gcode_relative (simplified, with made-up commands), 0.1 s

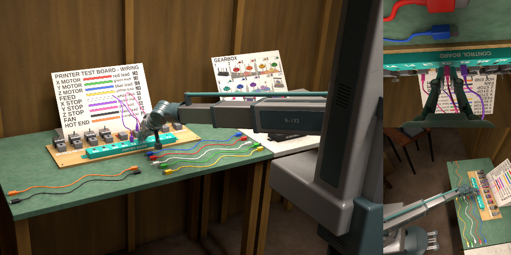R 851 301 863, 70 3 -71, -2 100 3, 11. Base. Camera -798 1046 1691, 79 -47 -40, -49 -87 4

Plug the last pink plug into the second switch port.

G91 G1 X0.0 Y0.0 Z0.0 A0.0 B0.0 C0.0 S26.3
